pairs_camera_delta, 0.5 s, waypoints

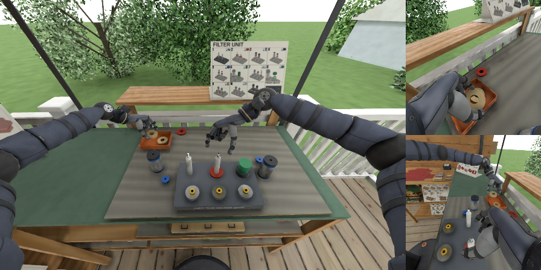R 57 45 491, -22 96 19, -92 -27 29, 46, tips 15 5 125, 15 88 126, 6 43 74, -10 40 66, -21 39 59. L -262 -11 694, 41 77 48, -36 62 -70, 34, tips 16 -12 125, 15 -79 126, 6 -45 63, -10 -42 56, -22 -41 51. Base. Head 3 42. Camera 1410, 0 -74 -67

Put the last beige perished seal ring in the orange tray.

R: position x=+0 y=-1 z=+0 rotation rx=-0.1 ry=+0.0 rz=+0.0 grip=+1 thumb thumb_x=+1 thumb_y=+0 thumb_z=+0 index index_x=+0 index_y=+1 index_z=+0 middle middle_x=+0 middle_y=+0 middle_z=+0 ring ring_x=+0 ring_y=+0 ring_z=+0 little little_x=+0 little_y=+0 little_z=-1 | L: position x=-38 y=+9 z=+53 rotation rx=+1.1 ry=-0.1 rz=+3.1 grip=-16 thumb thumb_x=+0 thumb_y=-12 thumb_z=-1 index index_x=+1 index_y=+12 index_z=-1 middle middle_x=+0 middle_y=+0 middle_z=+0 ring ring_x=-1 ring_y=+0 ring_z=+1 little little_x=+0 little_y=+0 little_z=+0 | base forward=+0 left=+0 turn_left=-0.1
